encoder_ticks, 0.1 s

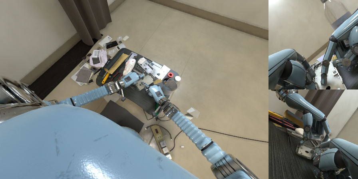R joints 49 39 -61 89 -2 -8 44, 534 63 272, 4 24 -97, 60 77 21, 0, tips 34 119 86, 32 168 127, 6 63 69, -9 58 62, -21 58 56. L joints 13 34 -17 101 2 -6 25, 561 155 307, 28 -16 -95, -89 33 -32, 22, tips 17 -56 128, 16 -121 127, 7 -70 81, -9 -63 72, -21 -61 63. Torso joints 14. Camera 276 29 925, 31 19 -93, 52 -86 0
2606,2489,1355,3064,2026,1958,2553,0,34,119,86,32,168,127,6,63,69,-9,58,62,-21,58,56,2198,2435,1859,3201,2075,1983,2335,22,17,-56,128,16,-121,127,7,-70,81,-9,-63,72,-21,-61,63,14

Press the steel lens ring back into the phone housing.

2631,2491,1322,3058,2045,1912,2559,0,34,119,86,28,149,136,6,63,69,-10,58,63,-20,58,56,2186,2403,1876,3164,2056,2071,2319,21,16,-57,128,16,-121,127,7,-69,82,-10,-64,72,-20,-61,63,14
